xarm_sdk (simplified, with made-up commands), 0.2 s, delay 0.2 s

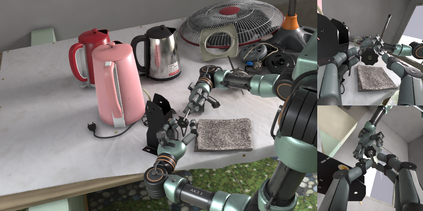R 512 -67 165, -17 98 5, -59 -14 80, 6, tips 0 -4 142, 12 22 147, -12 18 146. L 497 4 166, 18 -98 13, -95 -14 28, 49, tips 0 34 146, 12 -33 147, -12 -33 146. Camera -48 902 1004, 47 -66 -58, -85 -52 -9
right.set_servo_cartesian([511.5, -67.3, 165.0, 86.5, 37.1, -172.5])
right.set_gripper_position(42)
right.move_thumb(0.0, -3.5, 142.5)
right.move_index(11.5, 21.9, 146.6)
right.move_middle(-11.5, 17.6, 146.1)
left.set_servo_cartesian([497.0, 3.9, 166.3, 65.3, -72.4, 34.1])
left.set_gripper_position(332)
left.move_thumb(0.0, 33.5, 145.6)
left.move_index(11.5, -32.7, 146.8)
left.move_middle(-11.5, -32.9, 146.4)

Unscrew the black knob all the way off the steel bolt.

right.set_servo_cartesian([511.5, -67.3, 165.1, 86.5, 37.1, -172.5])
right.set_gripper_position(0)
right.move_thumb(0.0, 11.4, 134.0)
right.move_index(11.5, 22.3, 146.7)
right.move_middle(-11.5, -7.1, 134.5)
left.set_servo_cartesian([497.2, 3.7, 166.4, 65.4, -72.2, 34.0])
left.set_gripper_position(89)
left.move_thumb(0.0, 18.4, 145.7)
left.move_index(11.5, -17.9, 146.9)
left.move_middle(-11.5, -19.3, 146.4)
